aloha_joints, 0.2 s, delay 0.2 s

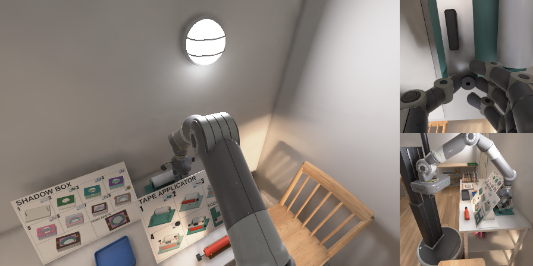R joints -20 56 2 81 -16 51 -11, 657 233 95, 0 0 -100, 93 36 0, 19, tips 0 -20 175, 30 13 175, 0 23 179, -30 13 175. Torso joints 857. Base. Camera 25 155 937, 77 -1 -64, -1 -100 0
[-0.346, 0.969, 0.039, 1.415, -0.277, 0.882, -0.196, 0.13, 0.000, -0.020, 0.175, 0.030, 0.013, 0.175, 0.000, 0.023, 0.179, -0.030, 0.013, 0.175, 0.857, 0.000, 0.000, 0.000]

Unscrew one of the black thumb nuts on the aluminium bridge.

[-0.217, 0.990, 0.237, 1.400, -0.521, 0.922, -0.976, 0.03, 0.000, -0.008, 0.171, 0.030, 0.012, 0.175, 0.000, 0.011, 0.175, -0.030, 0.013, 0.175, 0.857, 0.000, 0.000, 0.000]
